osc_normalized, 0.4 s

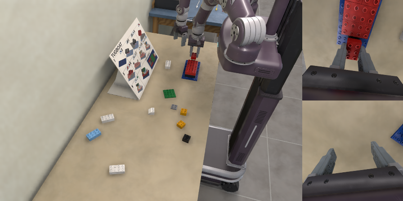R 386 -351 79, -1 0 -100, -68 74 0, 85. L 267 -233 70, -1 1 -100, 100 3 -1, 30. Base. Camera 200 1094 954, 18 -68 -71, -96 -27 2

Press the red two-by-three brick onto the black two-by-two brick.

[0.000, 0.000, 0.000, 0.000, 0.000, 0.000, -0.82, -0.001, 0.012, -0.093, 0.000, 0.000, 0.000, 0.59, 0.000, 0.000, 0.000]
